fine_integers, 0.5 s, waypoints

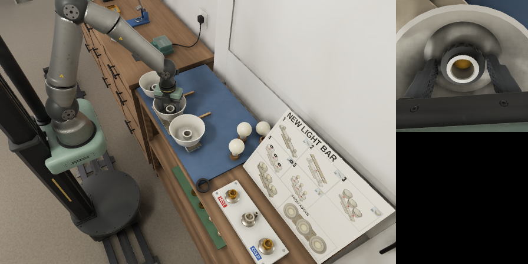R 441 -92 57, 0 0 -100, 74 -68 0, 64. Base. Camera 147 -887 953, 30 55 -78, 88 -47 1
44054,-9182,5724,-28766,-12622,50,6352,0,0,0

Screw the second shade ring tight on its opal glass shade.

44051,-9178,5724,-18529,-25395,60,6352,0,-5,0
